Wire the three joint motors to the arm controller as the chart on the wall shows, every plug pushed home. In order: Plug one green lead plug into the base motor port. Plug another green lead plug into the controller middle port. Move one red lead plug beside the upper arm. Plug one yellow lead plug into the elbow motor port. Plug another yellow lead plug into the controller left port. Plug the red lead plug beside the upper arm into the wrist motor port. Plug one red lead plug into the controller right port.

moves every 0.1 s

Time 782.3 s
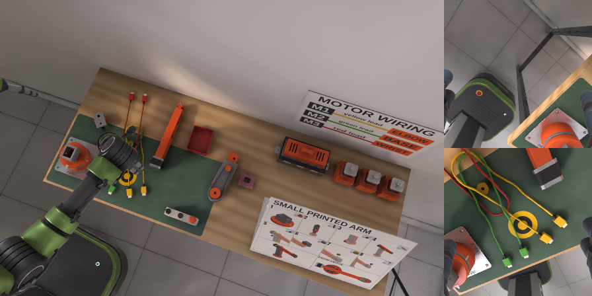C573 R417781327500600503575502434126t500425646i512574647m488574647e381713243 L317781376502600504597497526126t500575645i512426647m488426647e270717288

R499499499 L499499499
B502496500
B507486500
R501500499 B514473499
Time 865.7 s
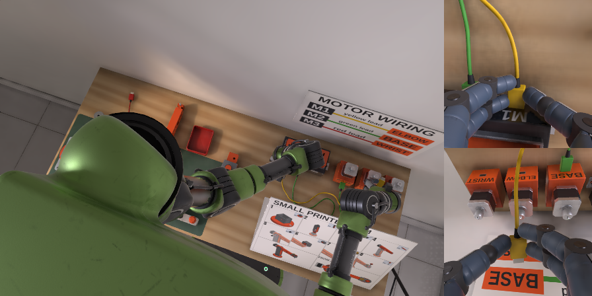C573 R620775302531584546408514536010t500485644i512509646m488514647e555722204 L553814327512599496409513540009t500513644i512489646m488485647e493718287

hold
L505498510
hold
L504498507
L502498504
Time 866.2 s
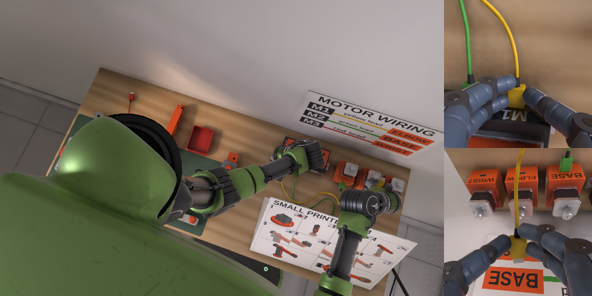C573 R620775302531584546408514536010t500485644i512509646m488514647e555722204 L553814327512599496410513540009t500513644i512489646m488485647e494718288

L501498501
L500499499
hold
hold
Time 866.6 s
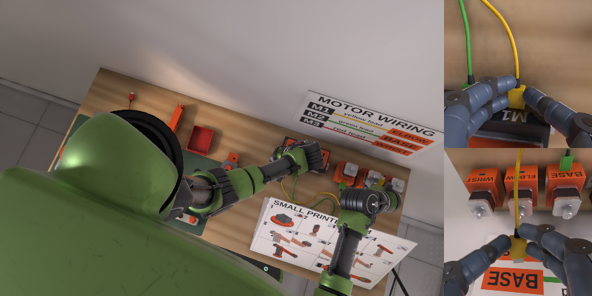C573 R620776303531584545408514536010t500485644i512509646m488514647e555722204 L553814326513599496409513540009t500513644i512490646m488485647e492718287

hold
hold
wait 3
Lt500487494i500511495m500513494
Lt500497498i500501498m500505497
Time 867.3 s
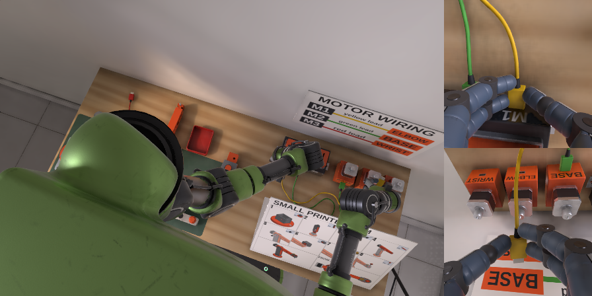C573 R620776303531584545408514536010t500485644i512509646m488514647e555722204 L553814326513599497409513540009t500513644i512490646m488485647e492718287

Lt500507501i500491500m500496499
Lt500509502i500489501m500494500
Lt500510502i500488501m500493500
Lt500506501i500492501
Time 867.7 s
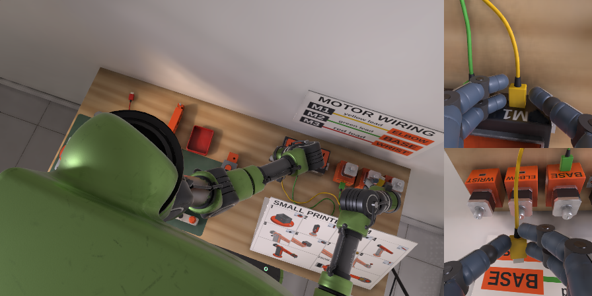C573 R620776303531584545408514536010t500485644i512509646m488514647e555722204 L554813326513599497409513540024t500521645i512480646m488480646e492718287

Lt500502500i500497500
hold
Li500501500
hold
Lm500501500
hold
R503504505496499503500 L499496498
R510512514490499507500 L499490497
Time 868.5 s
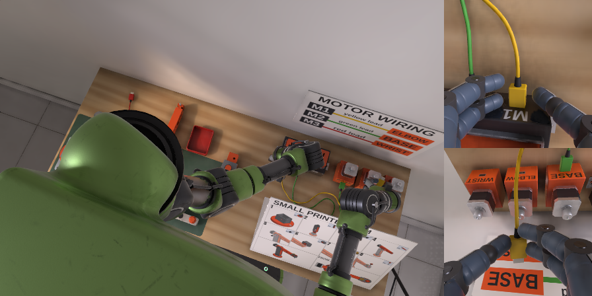C573 R620776303530584545408514536010t500485644i512509646m488514647e555722205 L554813326513599497409513540029t500524645i512478646m488478646e492718287

R512524511484498513500 L498482495
R507537497479497519500 L498476495
R499546479476496523500 L497472494
R493548467476494526500 L497470493
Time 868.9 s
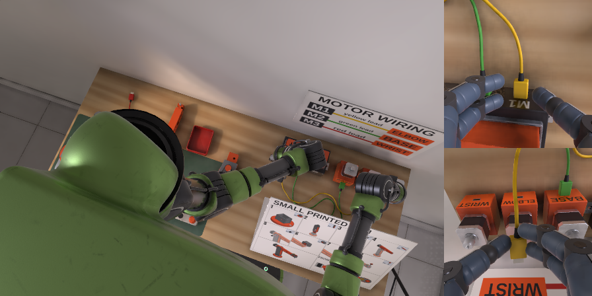C573 R622788303511596524405503531010t500485644i512509646m488514647e562721218 L553806325513599497409514540029t500524645i512478646m488478646e488719284

R492548467481494523500 L496469492497499495500
R494547476487495518500 L496468490492497488500
R497545490493497511500 L495469487488496481500
R500541501 L495472482487495477500
